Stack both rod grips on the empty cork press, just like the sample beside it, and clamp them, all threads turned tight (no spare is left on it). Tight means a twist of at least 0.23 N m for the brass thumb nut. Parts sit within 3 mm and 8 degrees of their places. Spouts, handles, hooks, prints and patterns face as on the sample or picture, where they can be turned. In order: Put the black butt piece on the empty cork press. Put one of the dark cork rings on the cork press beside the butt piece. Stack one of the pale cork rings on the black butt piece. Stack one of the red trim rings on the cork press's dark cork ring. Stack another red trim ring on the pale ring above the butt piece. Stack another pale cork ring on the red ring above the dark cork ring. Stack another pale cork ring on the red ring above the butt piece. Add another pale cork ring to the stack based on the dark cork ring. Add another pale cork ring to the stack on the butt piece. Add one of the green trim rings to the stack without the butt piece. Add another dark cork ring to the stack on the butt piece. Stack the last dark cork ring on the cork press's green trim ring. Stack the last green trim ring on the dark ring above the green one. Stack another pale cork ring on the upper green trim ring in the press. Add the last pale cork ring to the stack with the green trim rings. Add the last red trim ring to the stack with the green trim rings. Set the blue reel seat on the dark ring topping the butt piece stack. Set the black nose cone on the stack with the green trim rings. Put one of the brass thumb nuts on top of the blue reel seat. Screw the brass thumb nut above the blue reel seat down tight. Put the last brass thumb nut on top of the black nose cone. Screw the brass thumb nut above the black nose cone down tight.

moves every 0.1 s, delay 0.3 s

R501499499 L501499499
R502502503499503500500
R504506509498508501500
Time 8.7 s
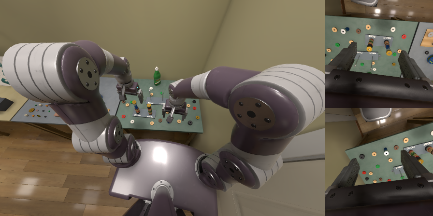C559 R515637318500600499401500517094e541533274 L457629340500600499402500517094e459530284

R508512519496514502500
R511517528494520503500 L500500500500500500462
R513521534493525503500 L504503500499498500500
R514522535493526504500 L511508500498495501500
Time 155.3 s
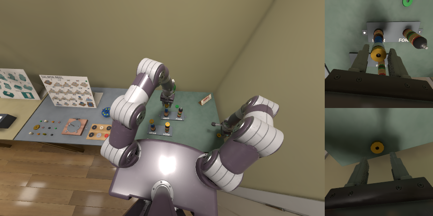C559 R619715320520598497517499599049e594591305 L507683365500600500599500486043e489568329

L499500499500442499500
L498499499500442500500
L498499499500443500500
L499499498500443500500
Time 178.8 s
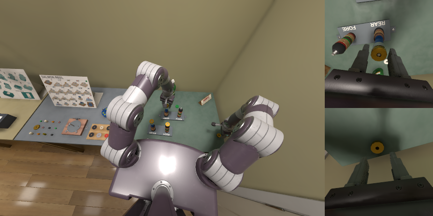C559 R619714320520598497517499599049e594591305 L508684365500600500402500519043e488571328

L499499499500500500485
hold
hold
hold
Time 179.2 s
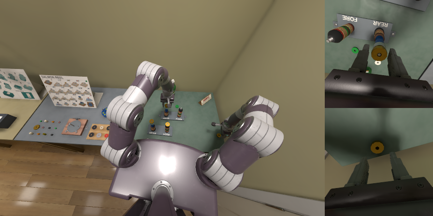C559 R619715320520598497517499599049e594591305 L508684365500600500400500507043e488571328

hold
L499499500500500500494
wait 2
L499499500500520500506
L499499500500541500500
L499499500501550500500
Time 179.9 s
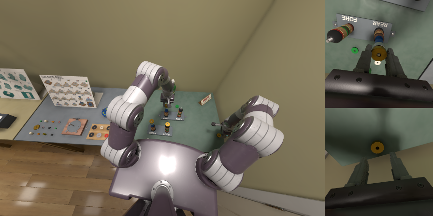C559 R619714320520598497517499599049e594591305 L507684365500600500400500507033e488571328

L499499500501550500500
L499499500500550500500
L499499500500550500500
L499499500501550500500
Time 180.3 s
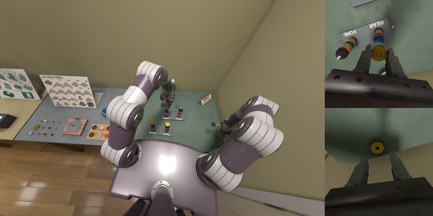C559 R619714320520598497517499599049e594591305 L507684365500600500425500566033e488571328

L499499500501550500500
L499499500501550500500
L499499501501550500500
L499499501501550500500
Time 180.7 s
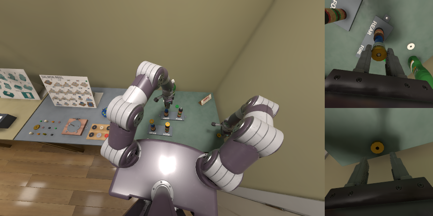C559 R619714320520598497517499599049e594591305 L507684365500600499488501599033e488571328

L499499501501550500500
L499499501501550500500
L500499501501547500500
L500499501501530500500
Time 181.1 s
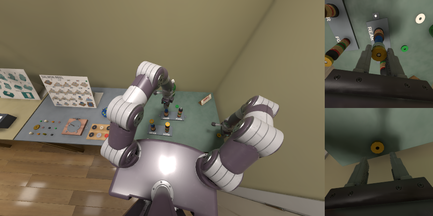C559 R619714320520598497517499599049e594591305 L507684365500600499557501582033e488571328

L499499501501511500500
hold
hold
L500499501501522500500
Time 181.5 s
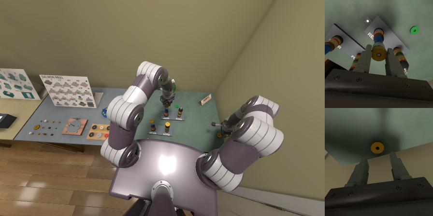C559 R619714320520598497517499599049e594591306 L508684366500600499587501550033e488571328

L500499501501540500500
L500499501501531500500
hold
L500499501501502500500
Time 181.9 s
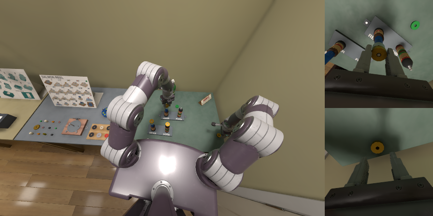C559 R619714320520598497517499599049e594591306 L508684366500600499597500523033e488571328

hold
L500499501501503500504
L500499501501521500500
L500499501501538500510
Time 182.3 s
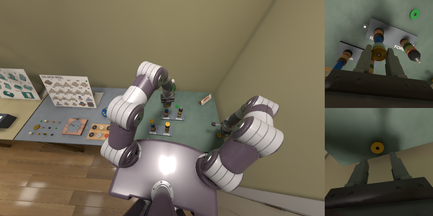C559 R619714320520598497517499599049e594591306 L508684366500600499599500512033e488571328

L500499501501530500500
L499499499500508500500
L498499498500479500500
L498499498500456499500
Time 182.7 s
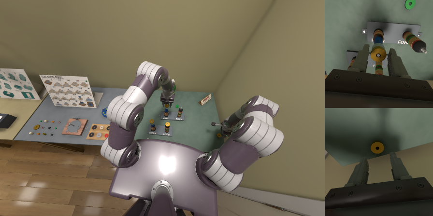C559 R619715320520598497517499599049e594591305 L508684366500600500597500475043e488571328

L498499499500445499500
L498499499500442500500
L499499499500442500500
L499500499500443500500
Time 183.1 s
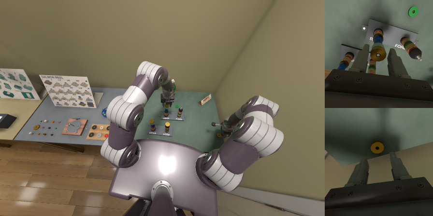C559 R619714320520598497517499599049e594591305 L508684366500600500597500525043e488571328

L499499499500443500500
L499499499500443500500
L499499499500443499500
L499500499500442499500
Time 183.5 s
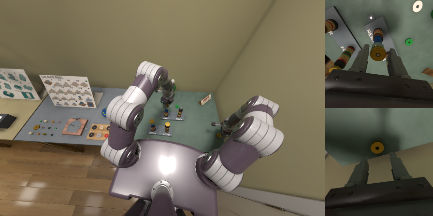C559 R619715320520598497517499599049e594591305 L507684366500600500546500589043e488571328

L498499499500443499500
L499499498500443500500
L499499498499443500500
L499499499499442499500
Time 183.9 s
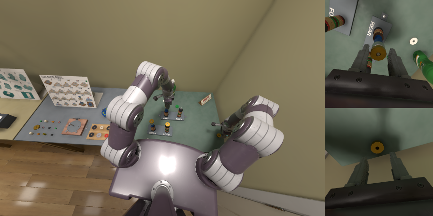C559 R619715320520598497517499599049e594591305 L507684365500600500465500594043e488571328

L499499500500442499500
L499499499500447500500
L499500499500466500500
hold
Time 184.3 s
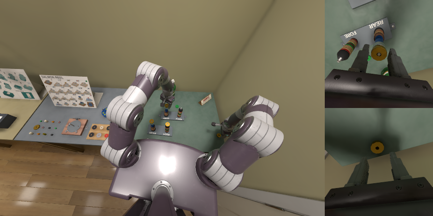C559 R619715320520598497517499599049e594591305 L508684365500600500407500537043e488571328

L499499499
L499499499500500500485
L499499499
hold
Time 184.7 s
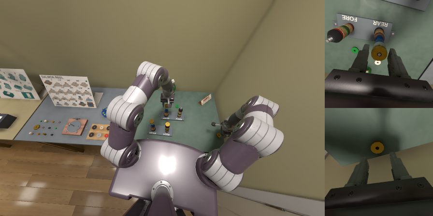C559 R619715320520598497517499599049e594591305 L508684365500600500400500507043e488571328

hold
hold
L500499499500501499494
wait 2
L500499499500520499506
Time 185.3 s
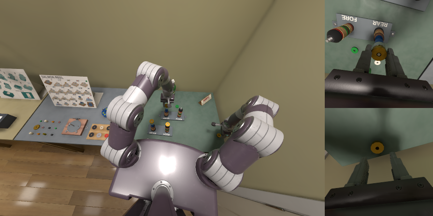C559 R619714320520598497517499599049e594591305 L508684365499600500400499507033e488571328

L499499499500540500500
L499499499500549500500
L499499499500549500500
L499499500500550500500
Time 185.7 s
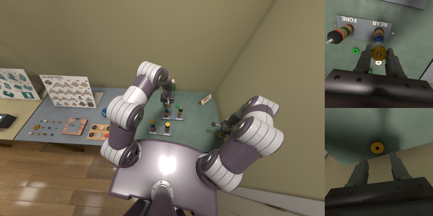C559 R619714320520598497517499599049e594591305 L508684365500600500404500527033e488571328

L499499500500550500500
L499499500501551500500
L498499500501551500500
L498499500500550500506
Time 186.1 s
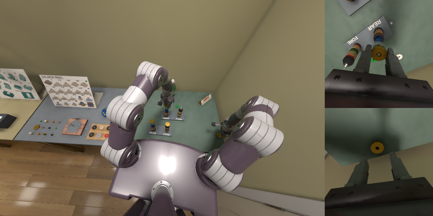C559 R619714320520598497517499599049e594591305 L508684365500600500445500583034e488571328

L498499501501551501500
L499499501501552500506
L500499501501552500500
L500499501501551500506
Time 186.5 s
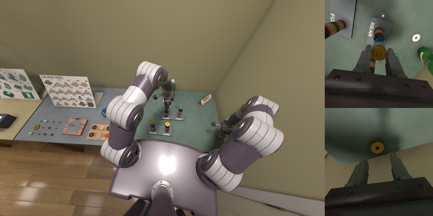C559 R619714320520598497517499599049e594591305 L507684365500600499513501599034e488571328

L500499501501547500500
L500499501501531500506
L500499501501513500500
hold
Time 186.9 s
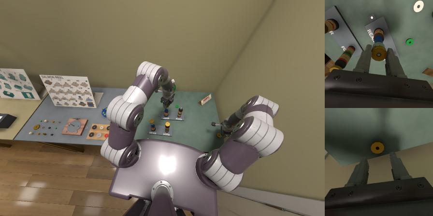C559 R619714320520598497517499599049e594591306 L508684366500600499576501565034e488571328

L500499500500501499506
hold
hold
L500499500501521500500
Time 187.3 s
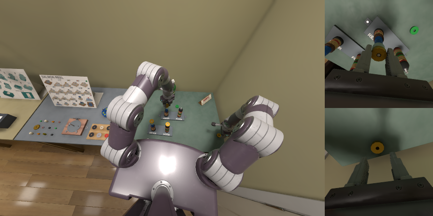C559 R619714320520598497517499599049e594591305 L508684366499600500587501550033e488571328

L500499501501539500500
L500499500501531500506
L500499500500513500506
hold
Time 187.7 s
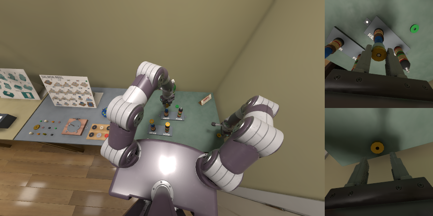C559 R619714320520598497517499599049e594591305 L507684366500600500595501531032e488571328

hold
R499514499 L500499500501501499505
R498528498
R498527498
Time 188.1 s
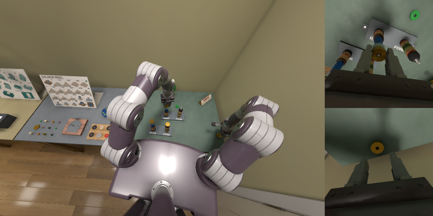C559 R619714320520598497517499599049e594591305 L508684366499600499599501514032e488571328

R499516499
R499508500
R499504499
hold
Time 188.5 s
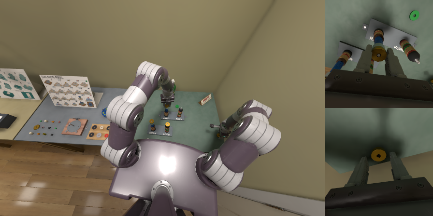C559 R619724319520598497517500599049e594601306 L507684366500600500599500513032e488571328

hold
hold
R499499500500500500480 L500499500500501500514
hold
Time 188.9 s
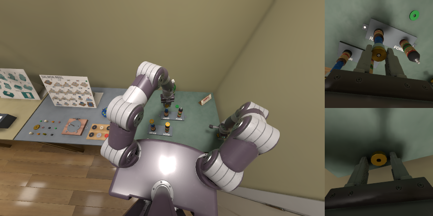C559 R619726319520598497517499599049e594602306 L508684366500600500599500513032e488571328

hold
hold
R499498499 L499498498
R498490499500500500494 L499491499
R495481501 L497482499
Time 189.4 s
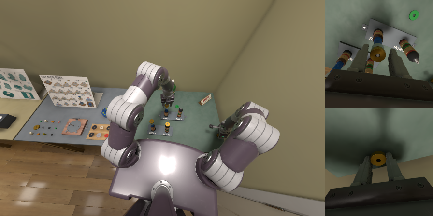C559 R619726319520598497517500599033e594602305 L508684366500600500599500513046e488571328

R483475509 L491472497
R469473517 L482468494
R459474522 L468476493
R455477524 L456488493
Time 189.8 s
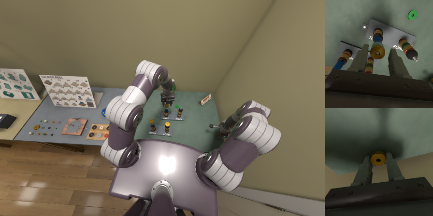C559 R617721320520598497517499599033e591596306 L507679366500600500599500512046e486566325

R454479525 L451498493
R455479526e468480522 L454503493e486496499
R455479525 L464505494
R455480524 L475504495
